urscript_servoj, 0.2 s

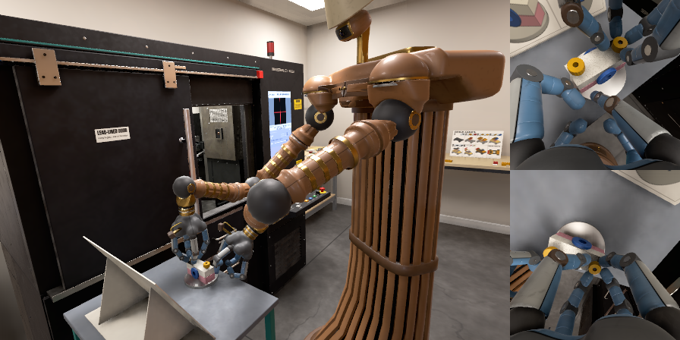R joints 21 41 -56 89 36 -110 117, 704 -78 941, 0 0 -100, 23 -97 0, 27, tips 0 -24 178, 20 4 178, 4 23 178, -26 7 180. L joints 15 71 -125 111 15 -86 -105, 613 -41 887, 71 1 -70, 51 -70 51, 15, tips 0 0 179, 34 0 132, 0 -34 132, -34 0 132. Torso joints 460. Base. Camera 665 937 1492, -22 -95 -22, -97 23 -5
servoj([0.3745, 0.7165, -0.9842, 1.5448, 0.6212, -1.9169, 2.0506]) # right
rq_move(219) # right
set_thumb([0.000, -0.024, 0.178]) # right
set_index([0.020, 0.004, 0.178]) # right
set_middle([0.004, 0.023, 0.178]) # right
set_ring([-0.026, 0.007, 0.180]) # right
servoj([0.2688, 1.2433, -2.1856, 1.9297, 0.2566, -1.5037, -1.8336]) # left
rq_move(236) # left
set_thumb([0.000, 0.000, 0.179]) # left
set_index([0.034, 0.000, 0.132]) # left
set_middle([0.000, -0.034, 0.132]) # left
set_ring([-0.034, 0.000, 0.132]) # left
set_torso([0.460])
set_base([0.000, 0.000, 0.0000])

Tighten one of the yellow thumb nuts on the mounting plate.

rq_move(191) # right
set_thumb([0.000, -0.033, 0.178]) # right
set_index([0.032, 0.001, 0.179]) # right
set_middle([-0.001, 0.037, 0.178]) # right
set_ring([-0.034, 0.001, 0.180]) # right
servoj([0.2685, 1.2410, -2.1867, 1.9233, 0.2623, -1.4961, -1.8365]) # left
set_thumb([0.000, 0.000, 0.178]) # left
set_ring([-0.034, 0.000, 0.133]) # left
set_base([0.000, 0.000, -0.0005])
